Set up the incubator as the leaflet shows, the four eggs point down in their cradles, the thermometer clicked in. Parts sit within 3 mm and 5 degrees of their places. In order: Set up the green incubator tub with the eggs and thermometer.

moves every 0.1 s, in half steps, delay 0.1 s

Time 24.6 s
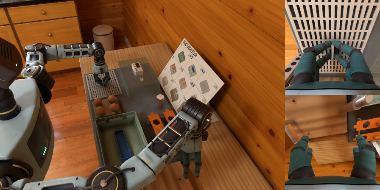C542 R542676361500600500487500599112t519434631i519566631m481566631r481434631e484637313 L444724521500600500596500530001t519509630i519492630m481492630r481509630e375658490

L503444486
L509416469
L518404444e500500500
L527406416e506500503
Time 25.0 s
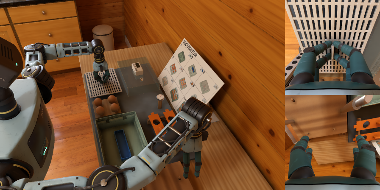C542 R542676361500600500487500599112t519434631i519566631m481566631r481434631e484637313 L445717519500600500596500530000t519508630i519492630m481492630r481508630e374658490

L534418395500500500500e511498506
L539434379503500500500e521494510
L540450369e531488515
L543464364503500500500e541484519
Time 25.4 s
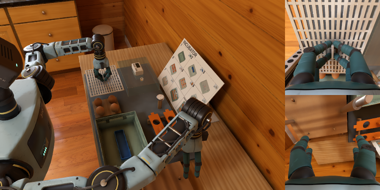C542 R542676361500600500487500599112t519434631i519566631m481566631r481434631e484637313 L450704504501600501596499530000t519508630i519492630m481492630r481508630e375658490

L545474359501500499500e552478522
L545480359501500499500e565472524
L545486357501500499500e577464525
L545492357
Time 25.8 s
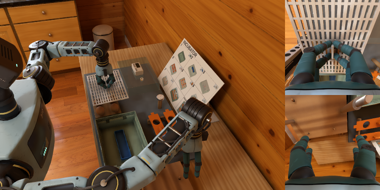C542 R542676361500600500487500599112t519434631i519566631m481566631r481434631e484637313 L457699483501600504595498530000t519508630i519492630m481492630r481508630e382655493

L545496357501500499500
L545498357
L545500357500500497500
L545502357500500497500
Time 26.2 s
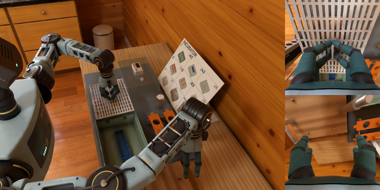C542 R542676361500600500487500599112t519434631i519566631m481566631r481434631e484637313 L465698460501600506595497530000t519508630i519492630m481492630r481508630e399647496

L545502357e651438466
L544504355501502499500e655442450
L543506358503500497500e652450433
L542508359e644460419
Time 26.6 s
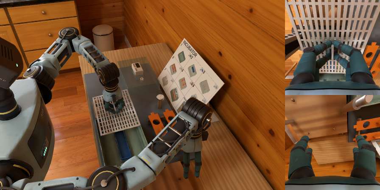C542 R542676361500600500487500599112t519434631i519566631m481566631r481434631e484637313 L473699438502600508595496529000t519508630i519492630m481492630r481508630e423637492

L540512369500500497500
L536514382
L527518407
L518522438
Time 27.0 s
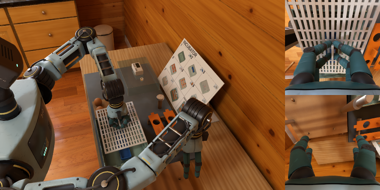C542 R542676361500600500487500599112t519434631i519566631m481566631r481434631e484637313 L479701417503600510595495529000t519508630i519492630m481492630r481508630e444632479

L508522465
hold
hold
hold
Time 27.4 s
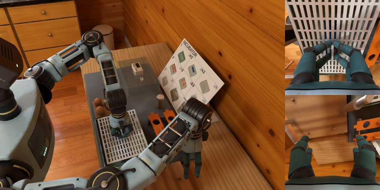C542 R542676361500600500487500599112t519434631i519566631m481566631r481434631e484637313 L482704409503600509595494529000t519508630i519492630m481492630r481508630e451633473

L499500499
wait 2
L499502499
L497508500
L499512501500500503500
